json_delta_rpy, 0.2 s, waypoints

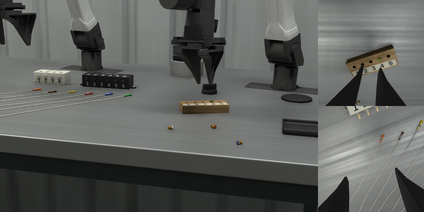R 398 -297 127, 3 2 -100, -5 100 2, 75. L 350 180 66, 8 2 -100, 1 100 2, 24. Camera 1265 497 261, -88 -41 -26, -42 91 1

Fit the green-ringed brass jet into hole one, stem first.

{"left": {"position": {"x": -0.4, "y": -0.4, "z": -7.3}, "rotation": {"roll": 0.1, "pitch": 0.1, "yaw": -0.1}}}
